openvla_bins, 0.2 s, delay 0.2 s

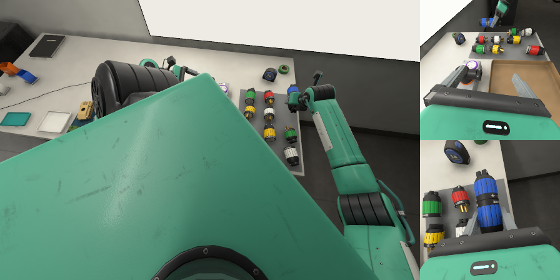R 399 -182 741, 10 -14 98, 99 13 -8, 49. L -52 -232 689, 89 17 42, -10 98 -19, 110. Camera 694, 0 -41 -91

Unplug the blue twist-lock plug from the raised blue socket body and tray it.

120 132 115 132 131 100 90 152 129 111 127 126 133 181
